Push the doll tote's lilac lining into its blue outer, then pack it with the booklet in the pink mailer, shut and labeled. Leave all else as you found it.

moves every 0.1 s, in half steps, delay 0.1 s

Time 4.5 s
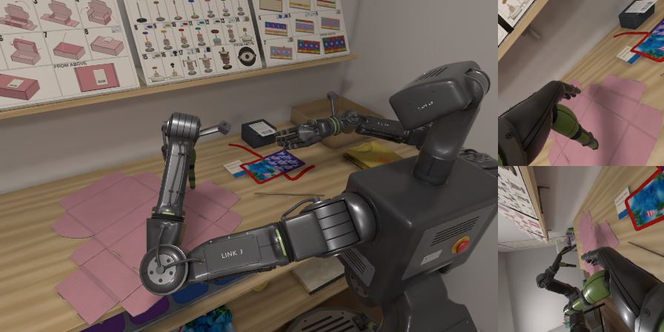C535 R536613465436459435428561532096t515488623i521606624m504606625r487607622l472604602e659630478 L459632428500600499540499408096t515512623i521394624m504394625r487393622l472396602e464629346

R518452600388532513500e516516491
R520466598383526513500
R525490594380522512500
R529514588381520511500
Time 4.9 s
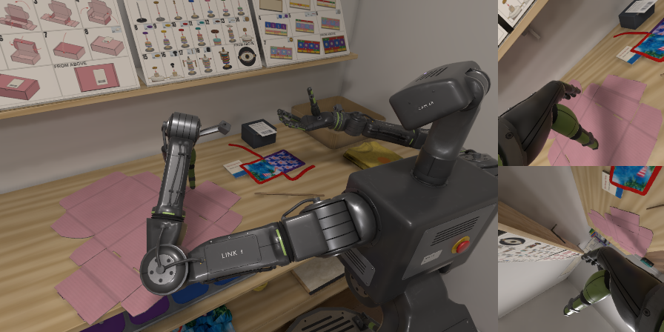C535 R539602490433426503426567495096t515488623i521606624m504606625r487607622l472604602e663633476 L459632428500600499540499408096t515512623i521394624m504394625r487393622l472396602e464629346

R531536574383520510500
R530554558386518507500e506516492
R529568541390516506500
R530578527395516502500
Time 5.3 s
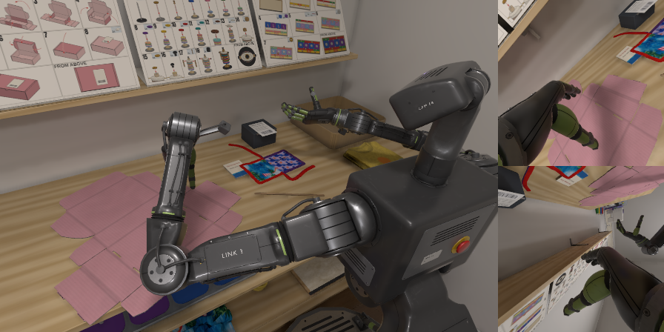C535 R546611509443457570418539458096t515488623i521606624m504606625r487607622l472604602e665636475 L459632428500600499540499408096t515512623i521394624m504394625r487393622l472396602e464629346

R535588517397520498500
R546592511403526493500
R556596505409530488500
R563592497415532486500
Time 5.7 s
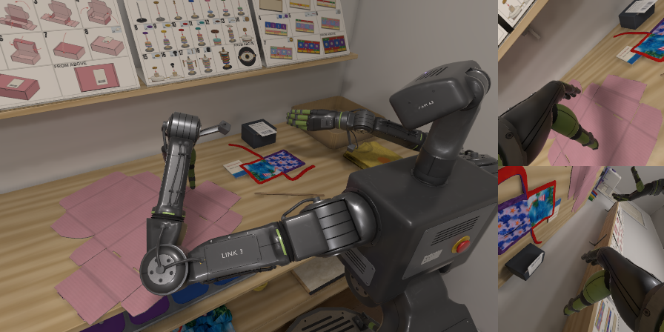C535 R556636515460530587409501458096t515488623i521606624m504606625r487607622l472604602e669636473 L459632428500600499540499408096t515512623i521394624m504394625r487393622l472396602e464629346

R563580488422532485500
R560568478432530484500e517486499
R558556472440530485500e514486498
R554544471446528485500e512488498
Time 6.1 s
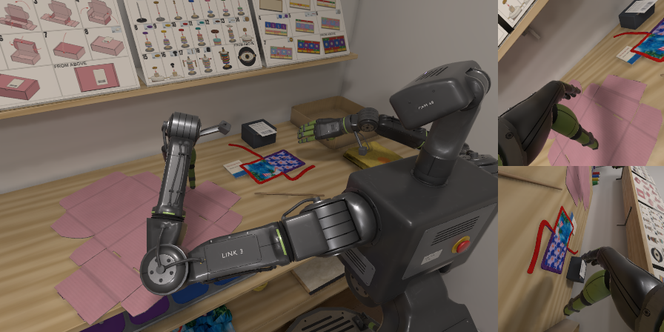C535 R568653511482573566402494480096t515488623i521606624m504606625r487607622l472604602e672635473 L459632428500600499540499408096t515512623i521394624m504394625r487393622l472396602e464629346

R547534469453522487500
R541526471461520488500
R533518474470516489500
R527512480477512491500
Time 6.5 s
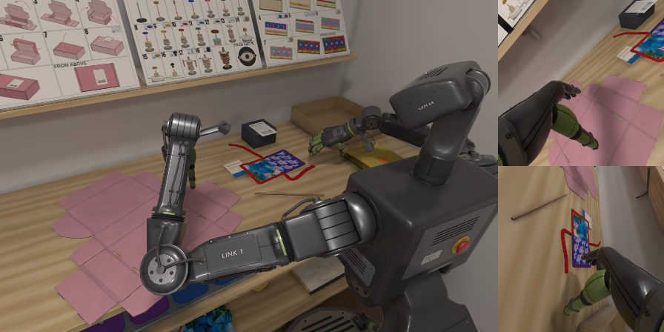C535 R579662503500593537400501499096t515488623i521606624m504606625r487607622l472604602e675633472 L459632428500600499540499408096t515512623i521394624m504394625r487393622l472396602e464629346

R521508485484510493500
R512504490489506496500
hold
hold
